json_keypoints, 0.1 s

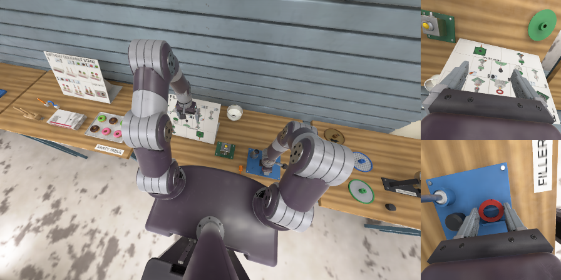R 317 -287 786, 0 -29 -96, -100 0 0, 53. L 437 242 1016, 0 0 -100, 0 100 0, 94. Base. Camera 4 14 1682, 43 10 -90, 23 -97 0
{"right": {"points": [316.8, -252.4, 901.3, 353.6, -286.6, 786.4, 280.5, -286.9, 786.3]}, "left": {"points": [436.8, 242.1, 1136.1, 436.5, 299.1, 1016.1, 436.5, 185.1, 1016.1]}, "base": [0.0, 0.0, 0.000]}

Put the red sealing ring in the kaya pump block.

{"right": {"points": [316.4, -252.2, 907.6, 350.8, -286.4, 792.7, 282.9, -286.6, 792.5]}, "left": {"points": [437.0, 242.4, 1136.0, 436.7, 299.2, 1015.9, 436.7, 185.2, 1016.1]}, "base": [0.1, 0.2, 0.000]}
